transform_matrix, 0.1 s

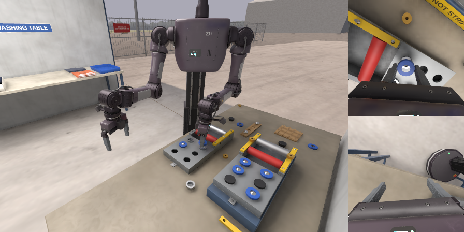R 490 -394 165, 0 0 -100, -93 38 0, 110. L 374 15 80, 0 0 -100, 94 -33 0, 46. Base. Camera 1076 -111 619, -88 -4 -48, -4 100 0
right matrix: -0.377 -0.926 -0.001 0.490 -0.926 0.377 0.003 -0.394 -0.002 0.002 -1.000 0.165; gripper: 0.110
left matrix: 0.331 0.944 -0.001 0.374 0.944 -0.331 -0.002 0.015 -0.002 0.000 -1.000 0.080; gripper: 0.046
base: 0.000 0.000 0.000

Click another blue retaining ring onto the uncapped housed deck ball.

right matrix: -0.377 -0.926 -0.001 0.490 -0.926 0.377 0.002 -0.394 -0.002 0.002 -1.000 0.165
left matrix: 0.331 0.944 -0.001 0.374 0.944 -0.331 -0.001 0.015 -0.001 -0.001 -1.000 0.077; gripper: 0.036
